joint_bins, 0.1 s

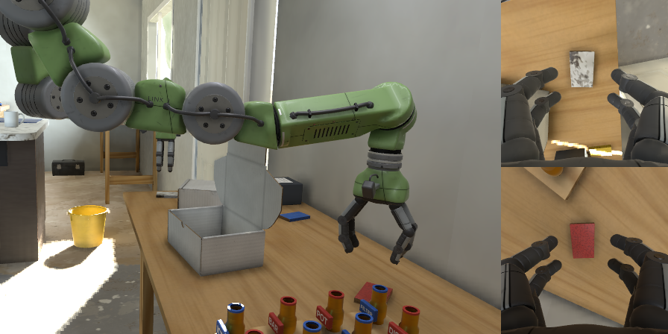R joints 20 30 44 27 136 126 -4, 610 -385 106, -1 0 -100, -51 86 0, 66, tips 18 -41 147, 18 41 146, -18 41 147, -18 -41 146. L joints 36 11 57 40 129 137 -18, 492 489 108, 0 0 -100, 36 93 0, 67, tips 18 41 146, 18 -42 146, -18 -41 147, -18 41 146. Torso joints 753. Base. Camera 43 -923 372, 48 86 -17, 88 -48 6

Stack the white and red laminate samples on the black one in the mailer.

127 133 117 129 133 119 134 134 128 128 128 128 128 128 128 128 128 128 128 128 127 130 119 131 133 121 136 135 128 128 128 128 128 128 128 128 128 128 128 128 128 128 128 128
